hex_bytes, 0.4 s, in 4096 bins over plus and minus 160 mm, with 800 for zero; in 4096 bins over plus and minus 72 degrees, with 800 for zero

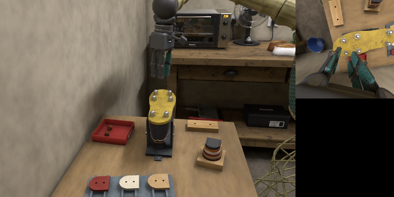R 43 298 891, -6 100 -1, -57 -5 -82, 30. Camera 535, -1 41 91, 100 2 0

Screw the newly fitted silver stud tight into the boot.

9C261B5CD72C733802BB2
